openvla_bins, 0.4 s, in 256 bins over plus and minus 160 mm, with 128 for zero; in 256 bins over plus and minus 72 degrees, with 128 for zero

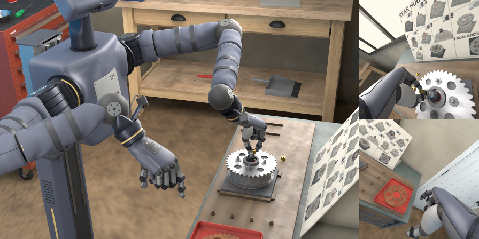R -39 159 1228, 4 88 48, 91 17 -39, 56, tips 15 -1 125, 15 95 126, 6 44 74, -10 40 65, -22 39 59. L 225 90 1610, 4 88 48, -91 22 -34, 1, tips 17 -35 125, 16 -58 126, 7 -45 63, -10 -43 56, -22 -42 50. Base. Camera 1826, -4 -88 -48

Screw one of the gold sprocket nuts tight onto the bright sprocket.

128 128 128 128 128 128 149 128 128 128 128 128 128 128 128 128 128 128 128 128 128 128 128 128 128 130 183 158 0 128 128 128 128 128 128 128 128 128 128 128 128 128 128 128 128 128 128
